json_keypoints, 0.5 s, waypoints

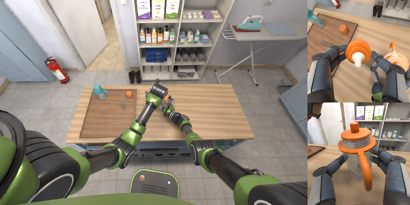R 682 16 66, 93 35 -6, 36 -93 10, 51, tips 0 -34 145, 12 33 146, -12 34 146. L 639 104 165, 39 52 -76, 49 -81 -30, 52, tips 0 35 145, 12 -34 147, -12 -34 146. Base. Camera 104 10 907, 53 8 -84, 15 -99 0
{"right": {"points": [570.2, -26.0, 73.7, 669.8, 49.1, 62.9, 695.0, -17.0, 70.1], "thumb": [0.0, -34.4, 144.9], "index": [11.5, 33.3, 146.1], "middle": [-11.5, 34.4, 146.1]}, "left": {"points": [592.9, 42.0, 256.9, 657.1, 74.8, 154.4, 621.3, 133.7, 176.4], "thumb": [0.0, 35.4, 144.9], "index": [11.5, -33.7, 146.5], "middle": [-11.5, -34.4, 146.5]}, "base": [0.0, 0.0, 0.000]}

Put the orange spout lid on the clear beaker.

{"right": {"points": [570.2, -26.0, 74.0, 672.1, 42.6, 63.9, 692.3, -9.6, 69.5], "thumb": [0.0, -10.3, 138.5], "index": [11.5, 13.4, 141.3], "middle": [-11.5, 13.2, 141.1]}, "left": {"points": [629.9, 26.6, 289.3, 678.0, 24.9, 175.6, 632.7, 60.1, 170.5], "thumb": [0.0, 12.3, 139.7], "index": [11.5, -14.8, 142.6], "middle": [-11.5, -14.4, 142.4]}, "base": [-0.2, 0.3, 0.000]}
